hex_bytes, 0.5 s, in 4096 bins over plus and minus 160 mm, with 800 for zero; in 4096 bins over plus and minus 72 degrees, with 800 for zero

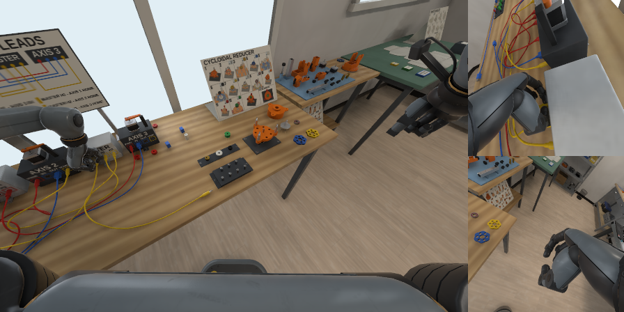R 403 274 290, -25 97 -1, 89 23 40, 6, tips 17 30 107, 25 62 109, 6 44 75, -13 40 66. L -561 524 376, 19 94 28, 56 -34 76, 0, tips 16 -36 107, 25 -54 109, 6 -45 64, -14 -43 57. Base. Camera 558, 0 78 62, 100 0 0

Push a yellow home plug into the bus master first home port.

800800800800800800F0080080080080080080080080080080080080089F85B823800800800FFF8008008008008008008008008008008008007FE800801
